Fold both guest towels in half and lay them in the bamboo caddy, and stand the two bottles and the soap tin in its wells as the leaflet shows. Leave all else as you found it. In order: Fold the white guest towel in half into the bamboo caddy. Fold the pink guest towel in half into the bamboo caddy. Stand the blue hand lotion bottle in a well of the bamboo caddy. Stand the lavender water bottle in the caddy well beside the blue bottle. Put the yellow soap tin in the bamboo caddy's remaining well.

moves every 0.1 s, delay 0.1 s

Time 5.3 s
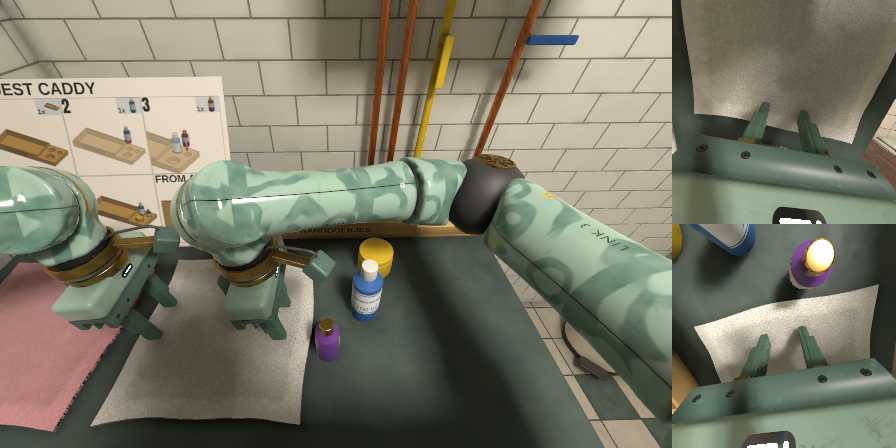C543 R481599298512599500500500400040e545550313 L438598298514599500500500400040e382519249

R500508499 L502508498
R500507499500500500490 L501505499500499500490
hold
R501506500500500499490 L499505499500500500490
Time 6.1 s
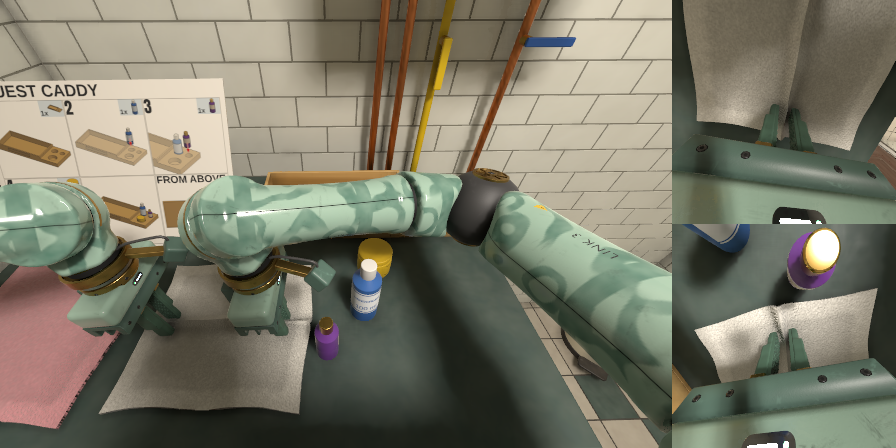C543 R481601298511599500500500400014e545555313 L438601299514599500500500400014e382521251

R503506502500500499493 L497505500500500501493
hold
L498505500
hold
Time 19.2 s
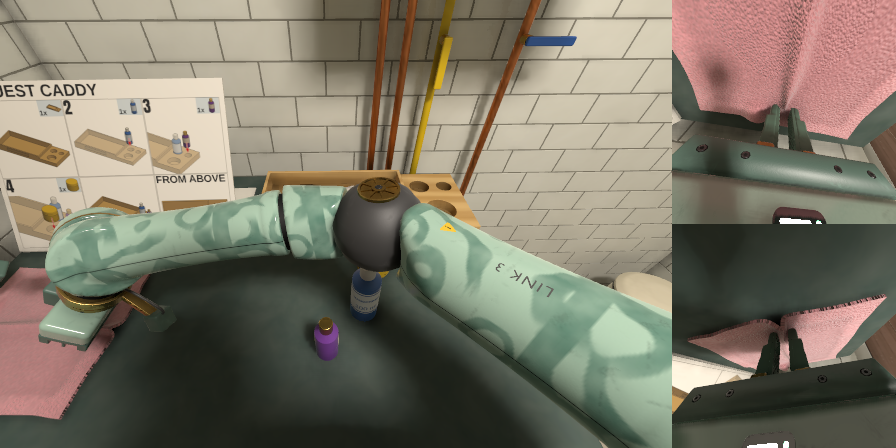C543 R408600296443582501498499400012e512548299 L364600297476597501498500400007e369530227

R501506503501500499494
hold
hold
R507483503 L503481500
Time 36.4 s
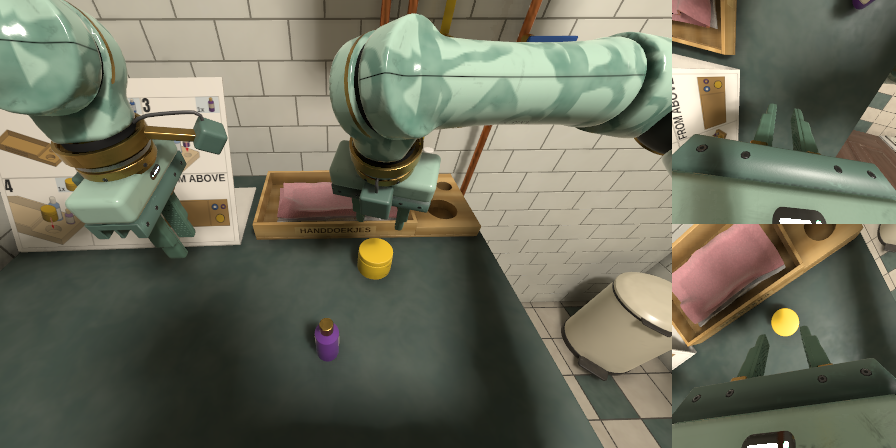C543 R516569320510594534596500471045e583522310 L452566308502599511502511401022e397501255

R471511450499486501500
R472510449499486501500
R472510450499485500500
R473510453499486500500e456500502
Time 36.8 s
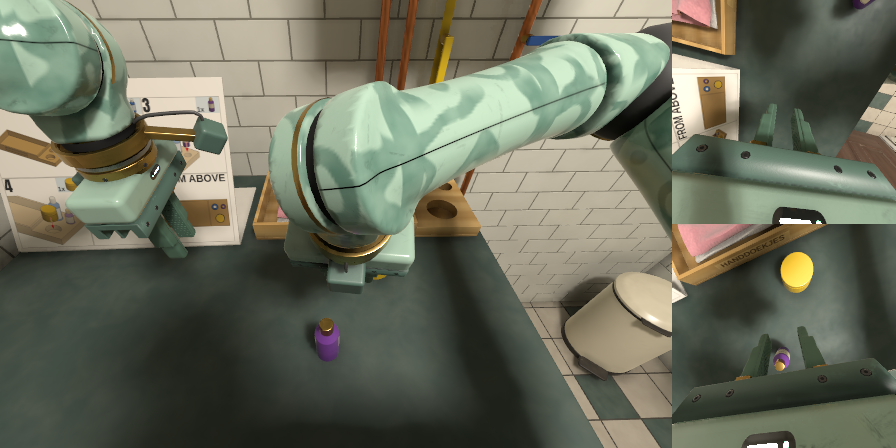C543 R504574299503594535600500491038e569520313 L452566308502599511502511401022e397500255

R483506470499492501500e471502500
R494502488499497501500e490502500
Re500503501
hold
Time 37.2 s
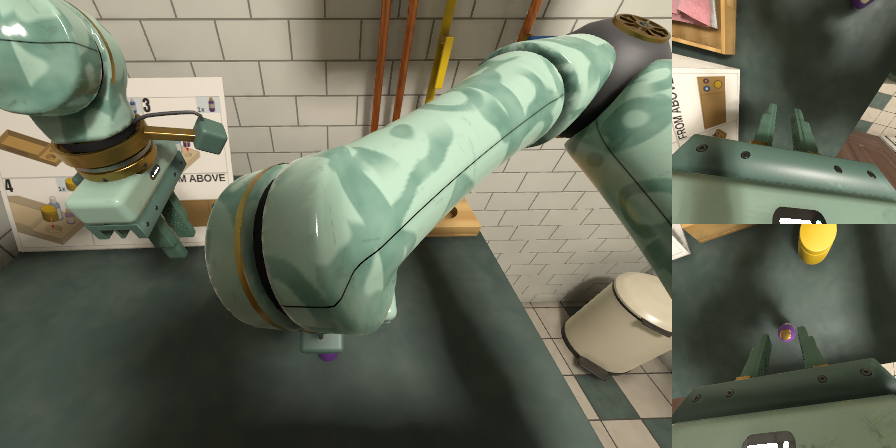C543 R498576289499594535600500502038e557519313 L452566308502599511502511401022e397500255

hold
R500510500
R501520500
R501520500
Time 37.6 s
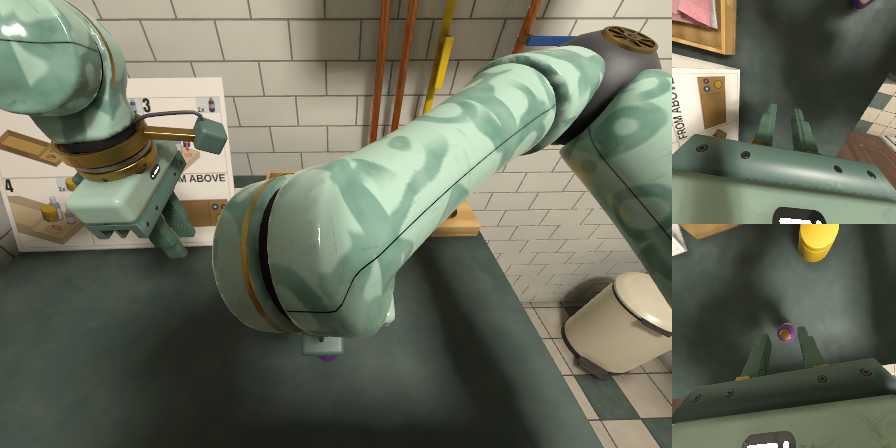C543 R498579289499594534600500502038e557521313 L452566308502599511502511401022e397501255

R501513500
R500506499
hold
R500500499
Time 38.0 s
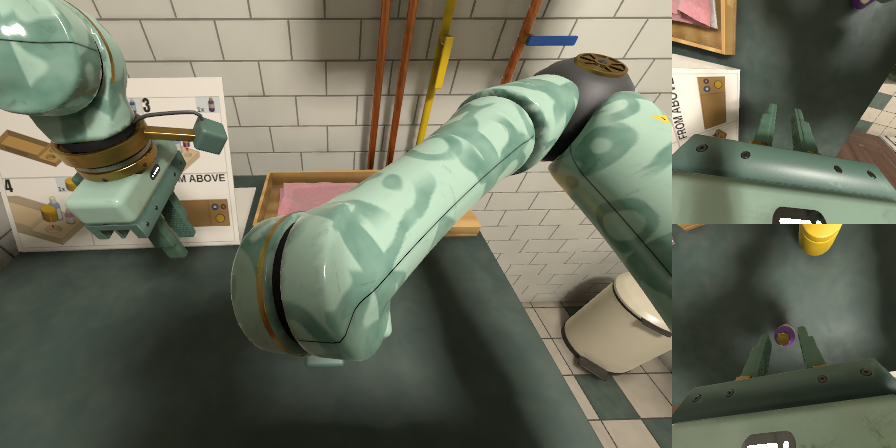C543 R499584289499594534600500502038e556526314 L452566308502599511502511401022e397500255

hold
R500500499500500500475
hold
R500500500
hold
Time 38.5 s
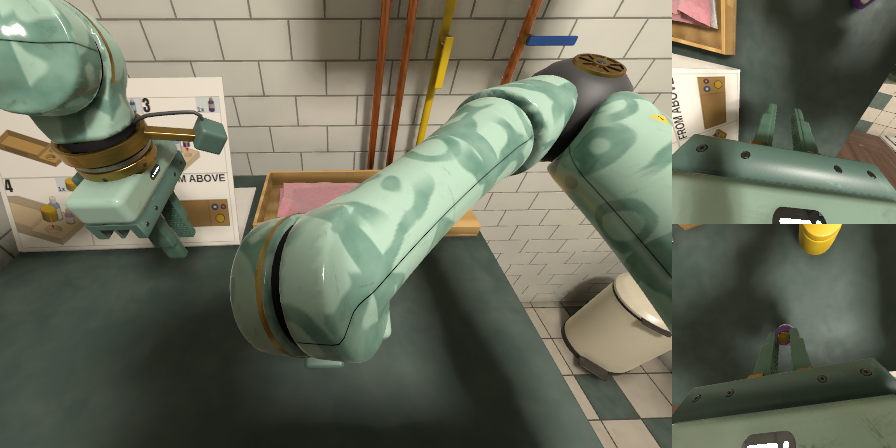C543 R499584289499594534600500502017e556526314 L452566308502599511502511401022e397501255

R500496501
R503477504500502500495
R507458508500505500500e516468493
R513454512500506500500e524468491
R520462515500507500500e531477492
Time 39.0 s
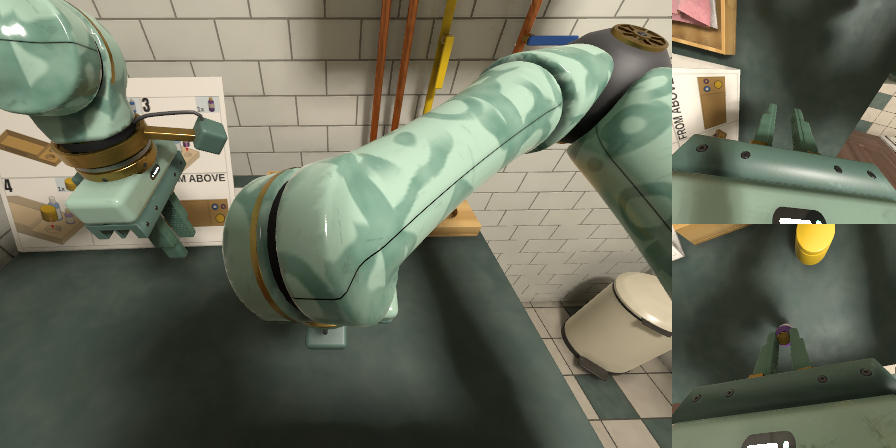C543 R500575291500594534600500498017e559519313 L452566308502599511502511401022e397500255

R530475521500508500500e539488492
R538486525500508500500
R543494527501508499500
R546498528501509499500
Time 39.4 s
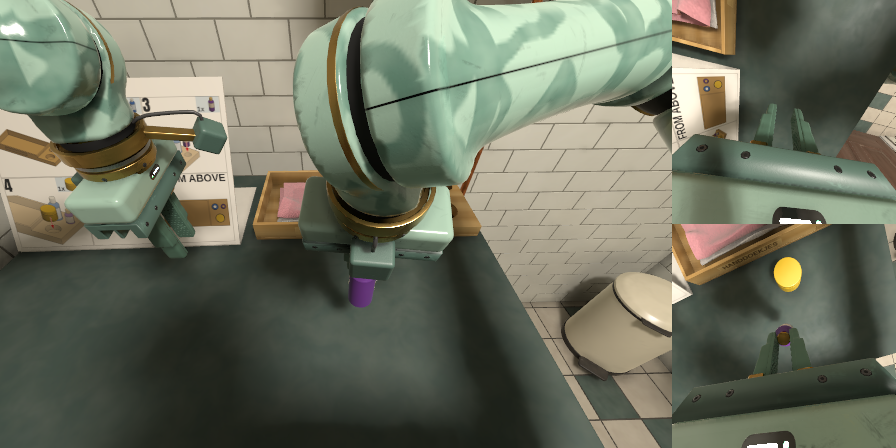C543 R512563299503594533599501488017e577513309 L452566308502599511502511401022e397500255

R548500528500509499500
R548501529500509499500
R547501530501510499500
R545500531501510500500
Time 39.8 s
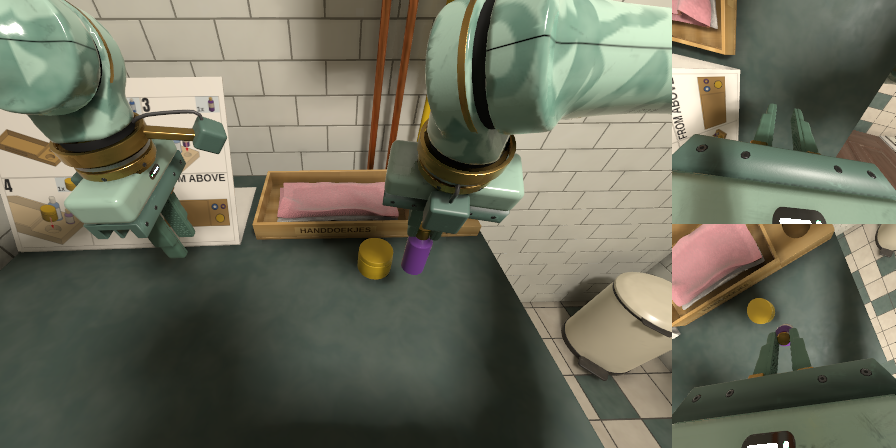C543 R532563312508594533597500475017e598519303 L452566308502599511502511401022e397500255

R540501534500509500500
R534502539500509499500
R525503545501509499500
R518504549501509499500
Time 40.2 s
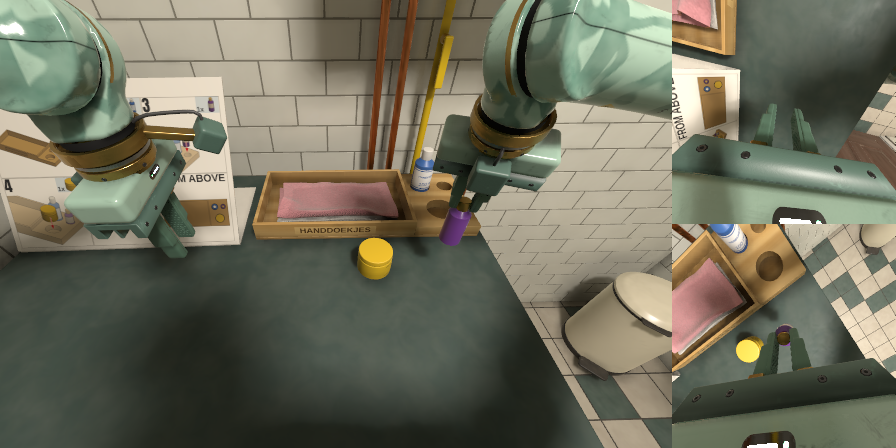C543 R548563327512594531592500462017e611526296 L452566308502599511502511401022e397500255

R515505552501508499500
R513505553501508499500
R513505552501509500500e484514514
R513504552501509500500e481514515
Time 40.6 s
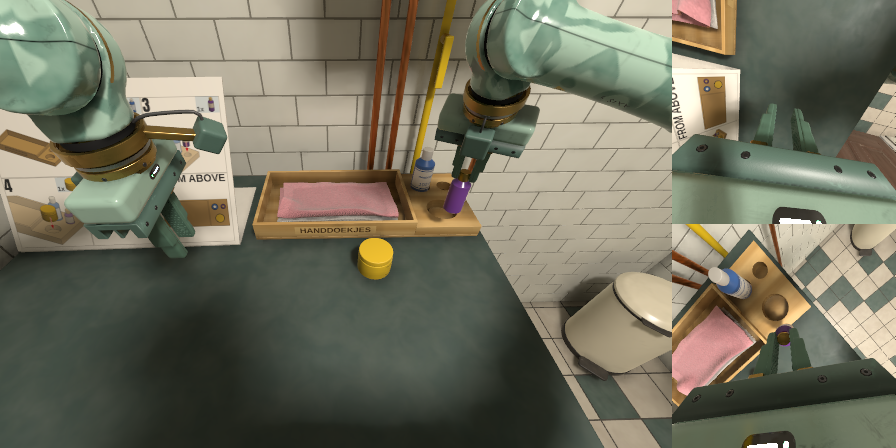C543 R555565348517594529587500450017e608530299 L452566308502599511502511401022e397500255

R513505552501508499500e477510516
R512507551501509499500e473508517
R513516545501511499500e474510514
R513523535501511499500
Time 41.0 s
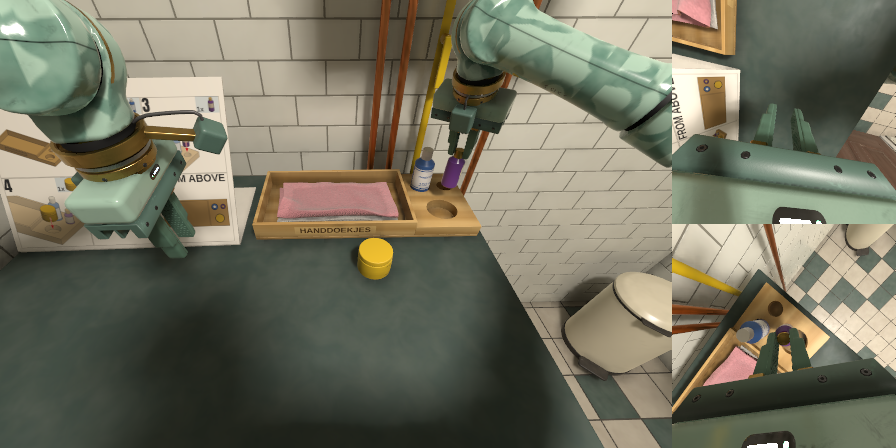C543 R561567371520594526579500439017e598534306 L452566308502599511502511401022e397500255

R509517520502507499500
hold
R499501500501501500500
hold
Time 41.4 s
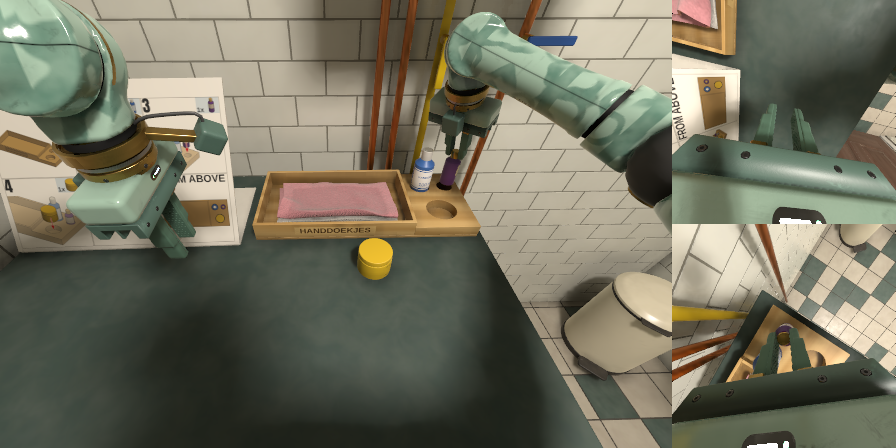C543 R565574381524594525572500431017e592538309 L452566308502599511502511401022e397501255

hold
hold
hold
R500501500
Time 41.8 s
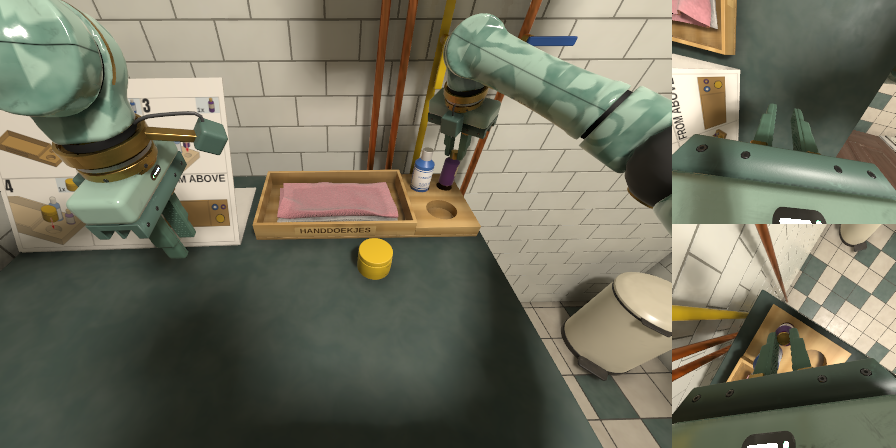C543 R564575381523594525572500431017e592538309 L452566308502599511502511401022e397501255

R500504500
R500506500
R500507499
R500508499
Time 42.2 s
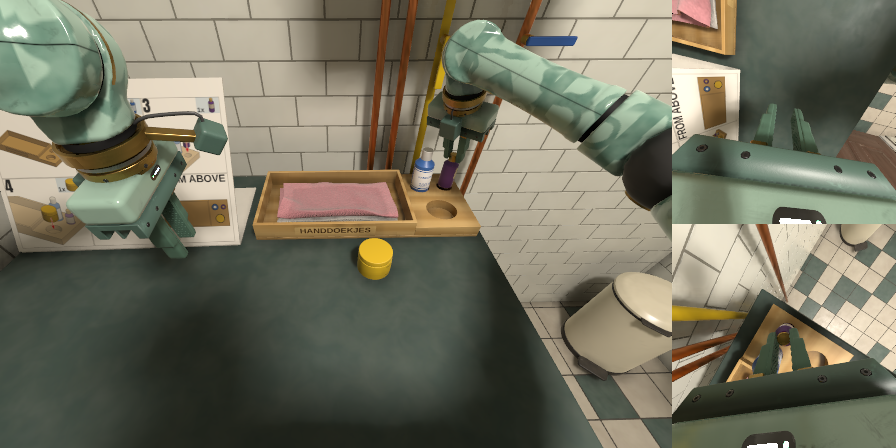C543 R564577381523594525572500431017e592539309 L452566308502599511502511401022e397501255

R500509499
R500510500
R500510499
R500506499
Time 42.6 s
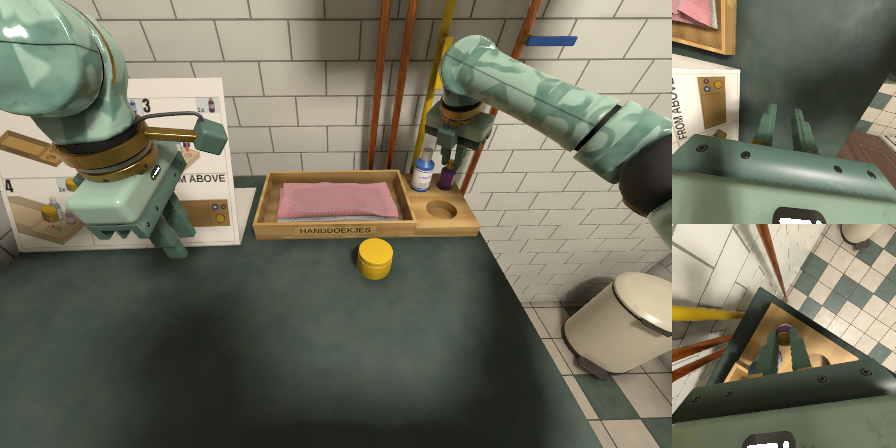C543 R564581381524594524572500430017e593541309 L452566308502599511502511401022e397501255

hold
hold
R500499499500500500512
R500498499
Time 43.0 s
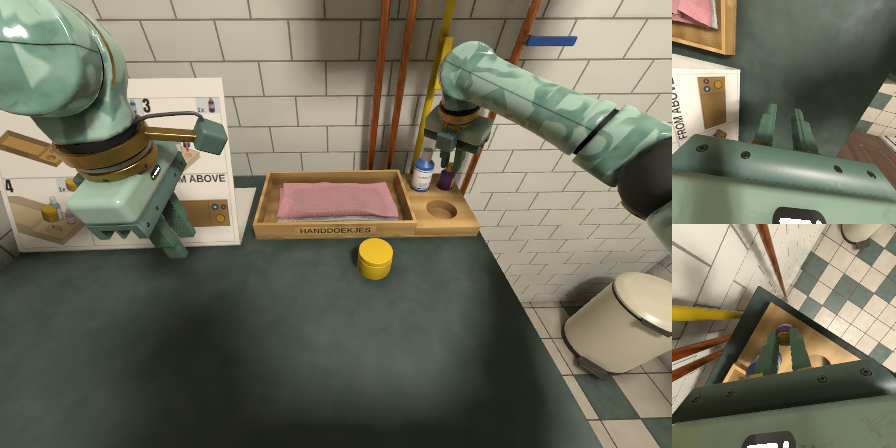C543 R564582381523594525572500431019e593542309 L452566308502599511502511401022e397501255

R500496500
R500491499
R496475494
R490460487
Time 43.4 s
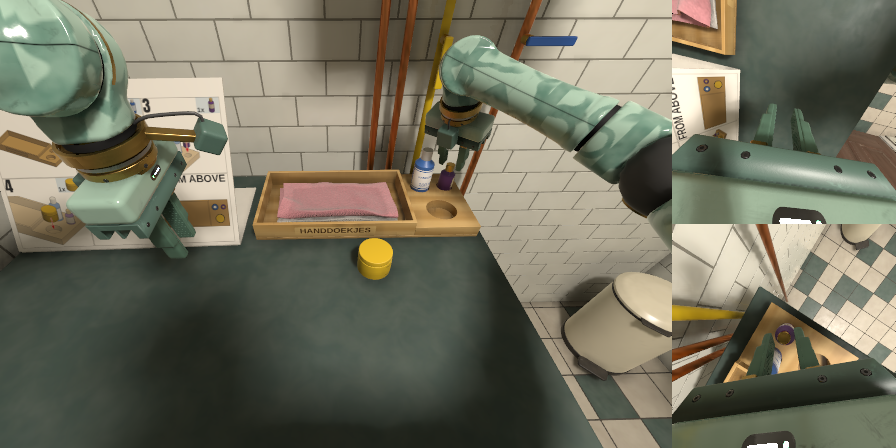C543 R564580381523594524572500431029e593541309 L452566308502599511502511401022e397501255

R482457478
R475462470500500500510
R471471465
R468479462499500500525
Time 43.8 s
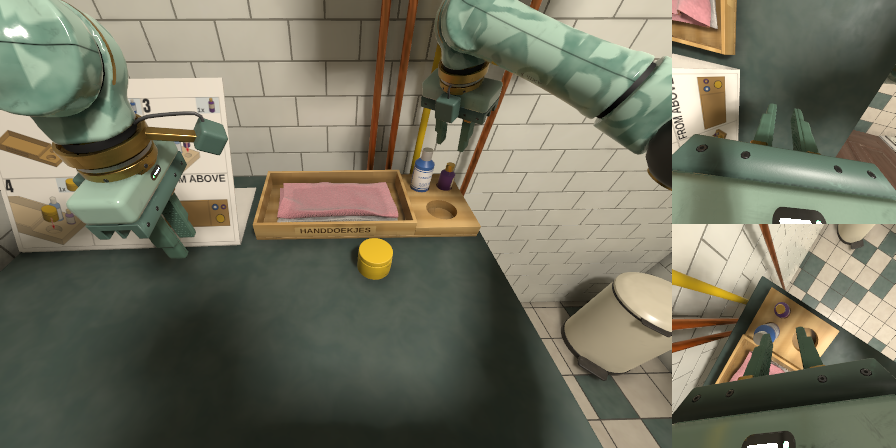C543 R556563371523594525572501431039e593532308 L452566308502599511502511401022e397501255

R466488459499500500500
R465495457499500500520
R465501457
R465506459499500500507
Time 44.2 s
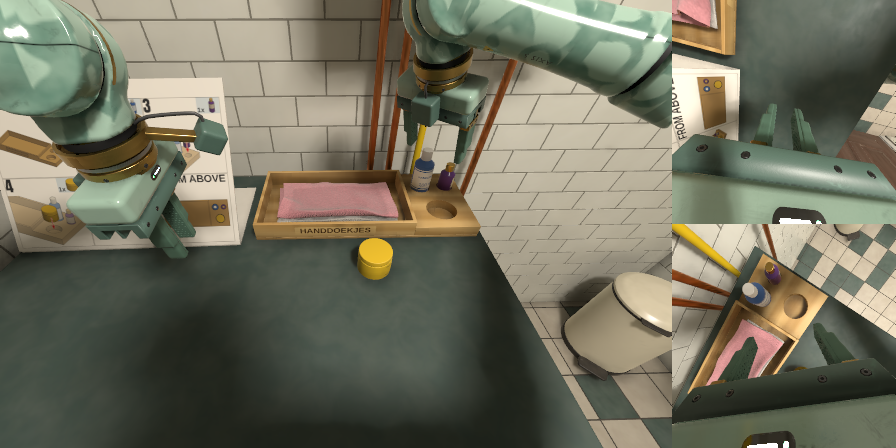C543 R540559351524594525572500431079e591521307 L452566308502599511502511401022e397501255

R468515462
R471524465
R475534469
R477541472
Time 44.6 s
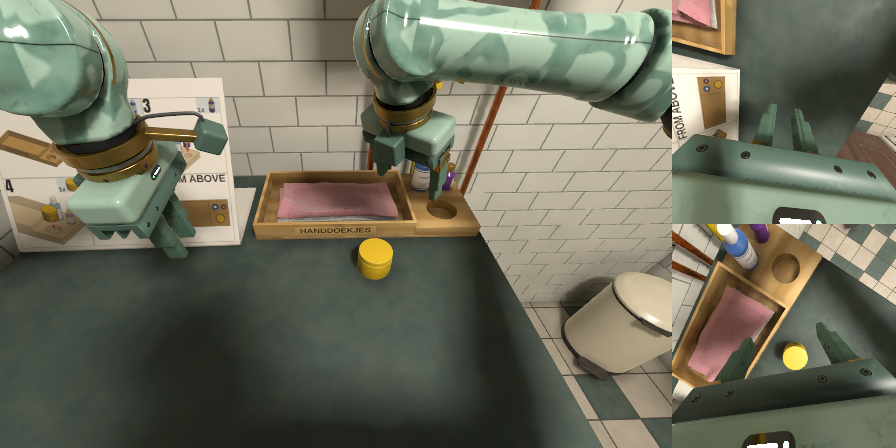C543 R528566338524594525572500431086e587520309 L452566308502599511502511401022e397501255

R479545474
R481543477500500501500
R488527485
hold
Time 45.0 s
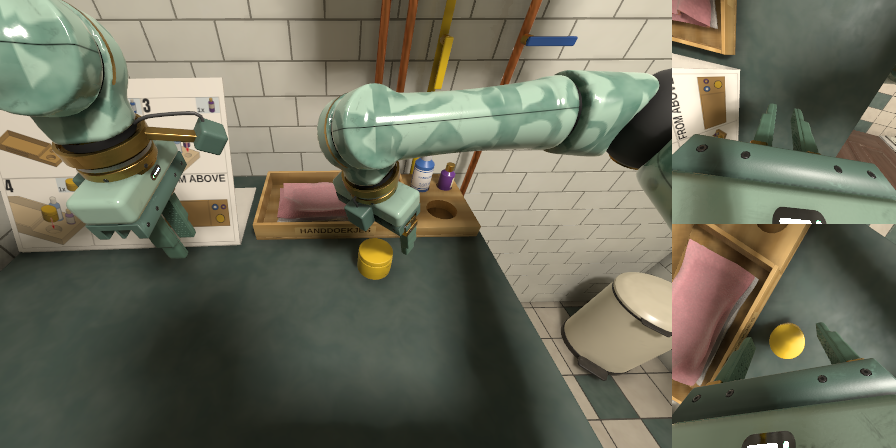C543 R520585328524594525572500431086e580527312 L452566308502599511502511401022e397501255

hold
hold
hold
hold
R500513499
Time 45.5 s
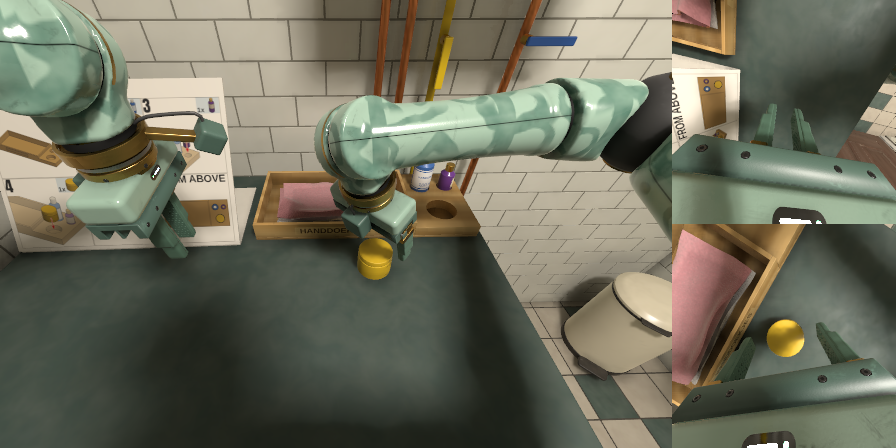C543 R520585327523594525572500431086e579528313 L452566308502599511502511401022e397501255

R500525499
R500524499
R500514499
R500506499
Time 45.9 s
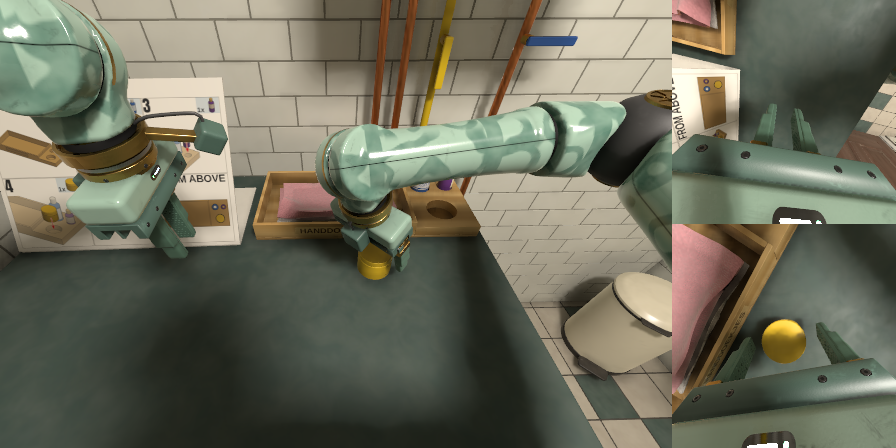C543 R520593327523594525572500431086e579534313 L452566308502599511502511401022e397501255

hold
hold
hold
R500500500500500500469
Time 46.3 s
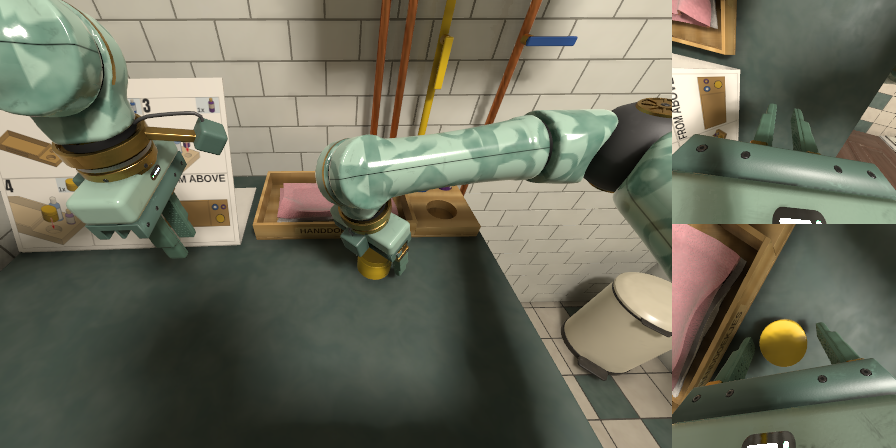C543 R520595327523594525572500431086e579535314 L452566308502599511502511401022e397501255

R500501500
R500500500
R501495500
R504477503
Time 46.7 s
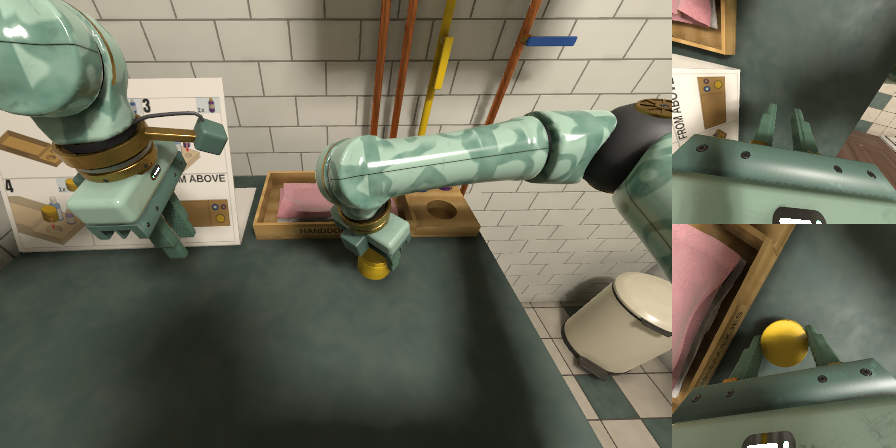C543 R520594327523594525572500431058e579535313 L452566308502599511502511401022e397501255

R509458507e509476495
R514454511e515477493
R520463516
R527479523
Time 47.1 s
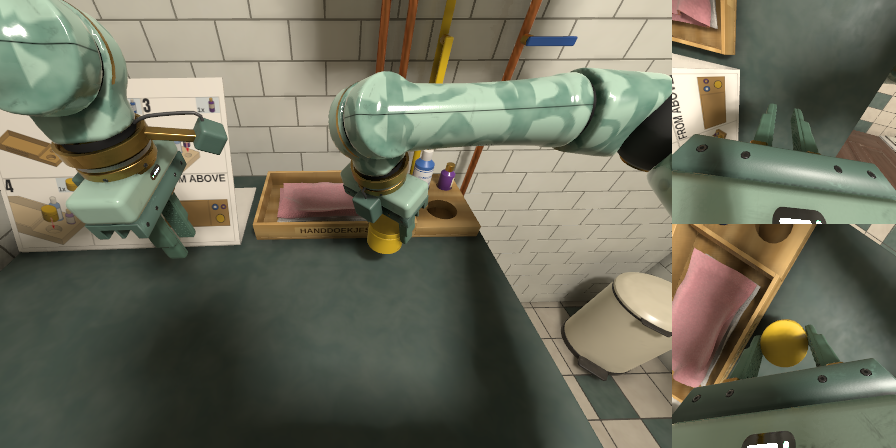C543 R524579331523594525572500431058e583527312 L452566308502599511502511401022e397501255

R534491529
R539500532
R541504534
R541506535
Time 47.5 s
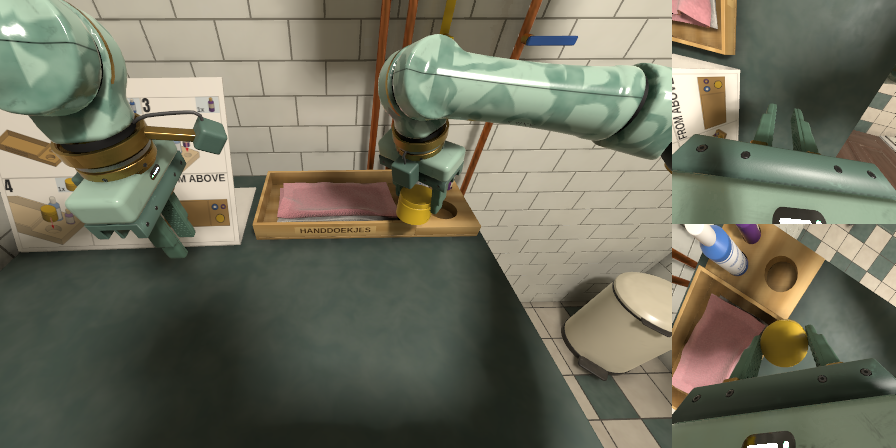C543 R539576344523594524572500431058e593529308 L452566308502599511502511401022e397501255

R540508534
R536516530
R530523524
R517517514
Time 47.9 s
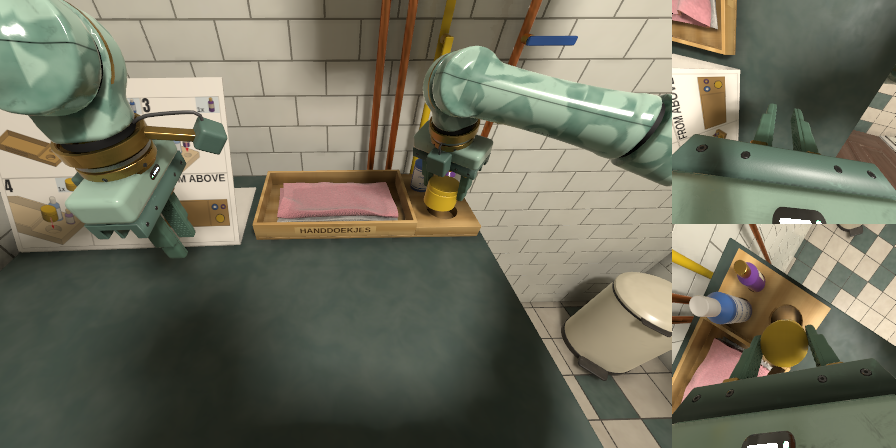C543 R555582358523594524572500431058e601536304 L452566308502599511502511401022e397501255

R505506505
hold
hold
hold
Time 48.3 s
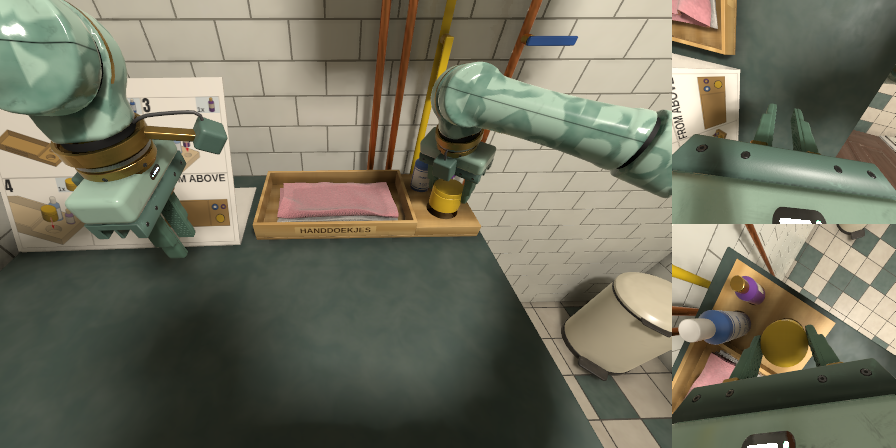C543 R558585361523594525572500431058e603540303 L452566308502599511502511401022e397500255

hold
R499503498
R499507498
R500508499
R500507500
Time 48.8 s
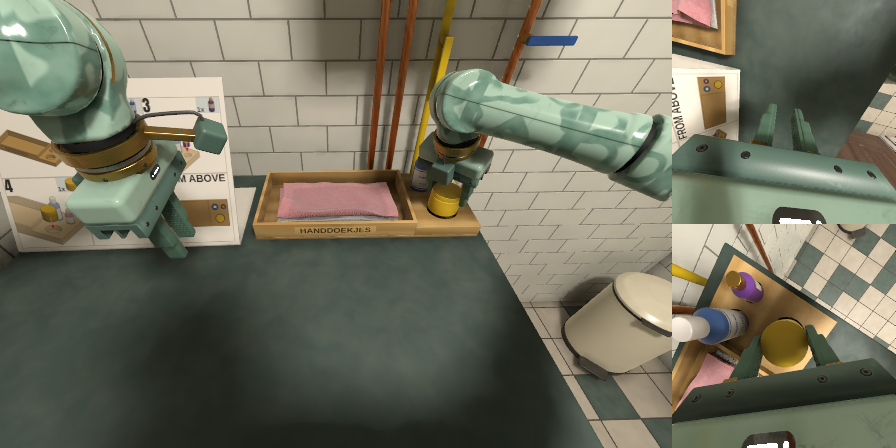C543 R558587360523594525572500431058e603541303 L452566308502599511502511401022e397500255

R500508499
R500510499
R500510499
R500510499
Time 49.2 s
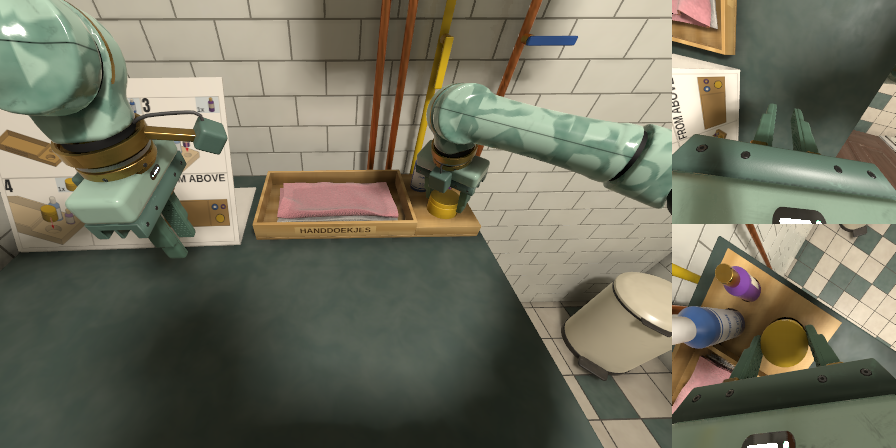C543 R558591360523594525572500431058e603543303 L452566308502599511502511401022e397500255

hold
R500501499
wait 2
R500501500500500500517
R500500500
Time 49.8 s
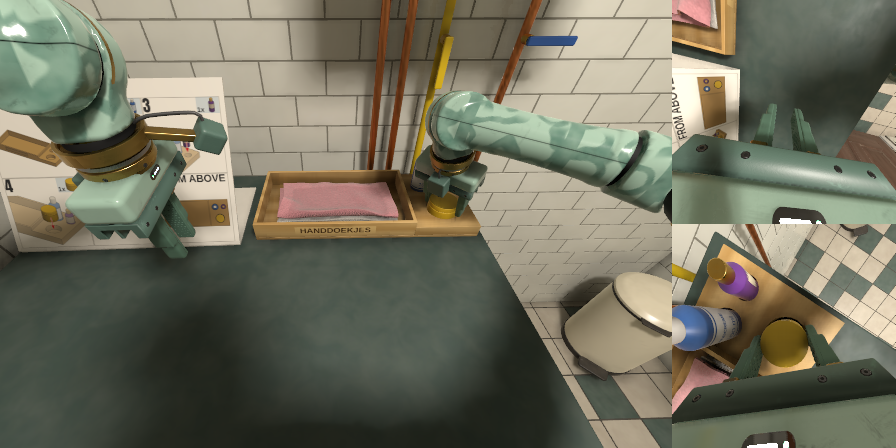C543 R558593360523594525572500431058e603544303 L452566308502599511502511401022e397501255

R500497500
R500490499
R500476497
R500463493
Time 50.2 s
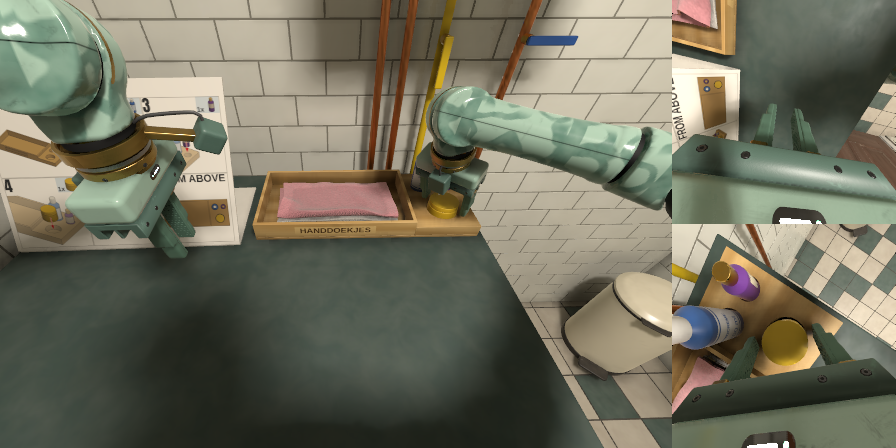C543 R558591360523594525572500431075e603543303 L452566308502599511502511401022e397501255

R499463480
R499470467
R500476460
R500477457
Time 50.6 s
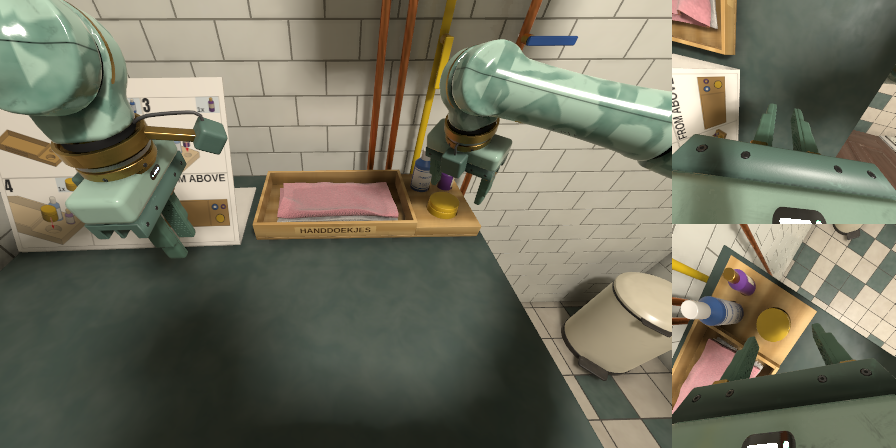C543 R557576350523594525572501431075e606535301 L452566308502599511502511401022e397501255

R499477456
R499477457
R500477457
R500479459
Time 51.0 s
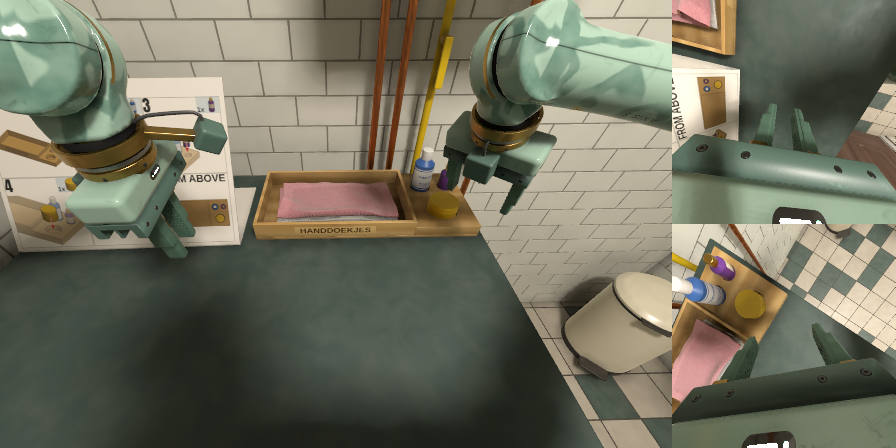C543 R557567332523594526572501431075e612527296 L452566308502599511502511401022e397501255

R500487474
R500495490
hold
hold
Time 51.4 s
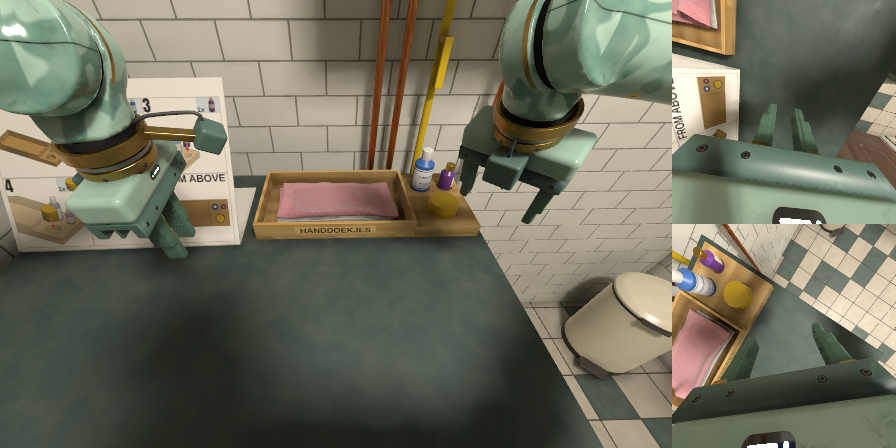C543 R557562323524594525572500431075e614522292 L452566308502599511502511401022e397501255

hold
hold
hold
hold
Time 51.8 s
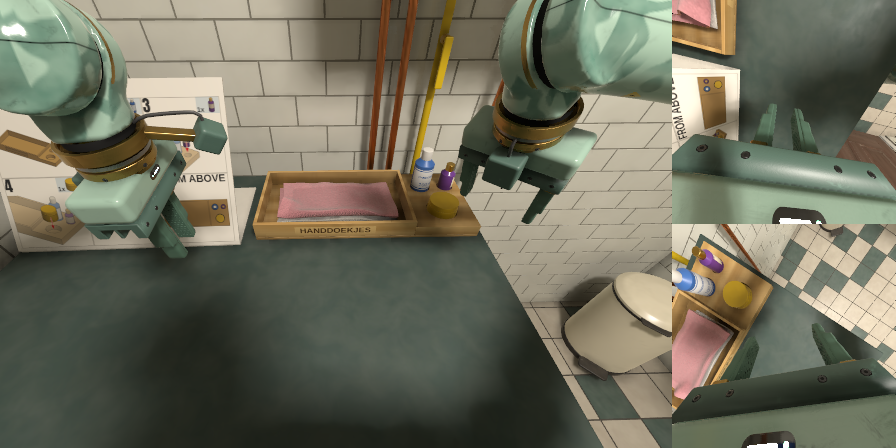C543 R557562323524594525572500431075e614522292 L452566308502599511502511401022e397501255

hold
hold
hold
hold
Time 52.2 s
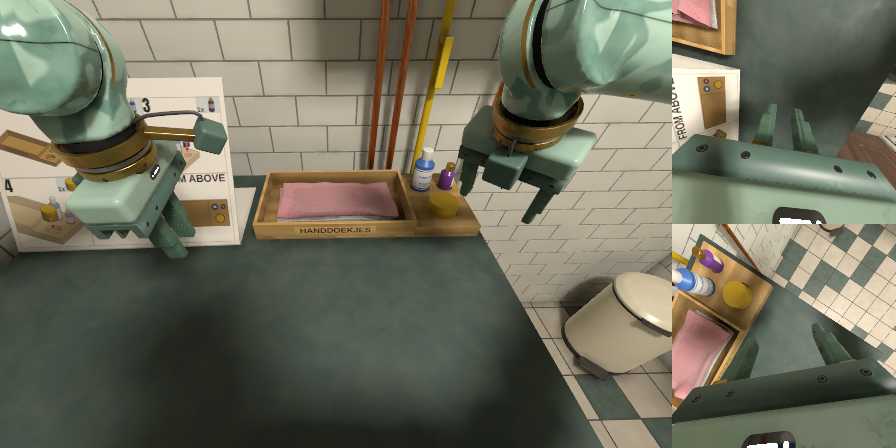C543 R557562323524594525572500431075e614522292 L452566308502599511502511401022e397501255

done
